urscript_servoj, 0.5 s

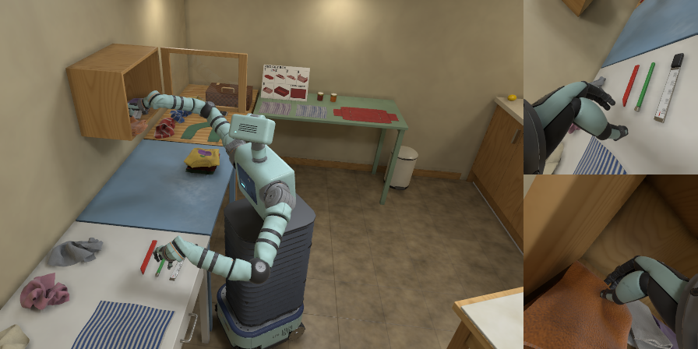R joints -26 110 53 86 85 -65 69, 526 -589 427, 45 -18 -87, 70 -54 47, 5, tips 12 32 104, 18 52 106, 3 48 105. L joints 53 55 -29 95 114 -80 -8, 547 180 142, 5 -13 -99, -39 91 -14, 42, tips 12 -12 104, 18 -67 105, 4 -67 105. Torso joints 218. Base. Camera 729 1254 1227, -41 -74 -54, -89 46 5
servoj([-0.4605, 1.9206, 0.9319, 1.5002, 1.4795, -1.1299, 1.2114]) # right
rq_move(240) # right
set_thumb([0.012, 0.032, 0.104]) # right
set_index([0.018, 0.052, 0.106]) # right
set_middle([0.003, 0.048, 0.105]) # right
servoj([0.9226, 0.9553, -0.5013, 1.6531, 1.9831, -1.3965, -0.1377]) # left
rq_move(121) # left
set_thumb([0.012, -0.012, 0.104]) # left
set_index([0.018, -0.067, 0.105]) # left
set_middle([0.004, -0.067, 0.105]) # left
set_torso([0.218])
set_base([0.000, 0.000, 0.0000])

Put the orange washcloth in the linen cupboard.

servoj([-0.4982, 1.9876, 0.8862, 1.3784, 1.5398, -0.9881, 1.1028]) # right
rq_move(255) # right
set_thumb([0.012, 0.038, 0.103]) # right
set_index([0.018, 0.050, 0.106]) # right
set_middle([0.004, 0.041, 0.102]) # right
rq_move(120) # left
set_thumb([0.013, -0.012, 0.105]) # left
set_middle([0.003, -0.067, 0.105]) # left
set_base([0.000, 0.000, 0.0004])
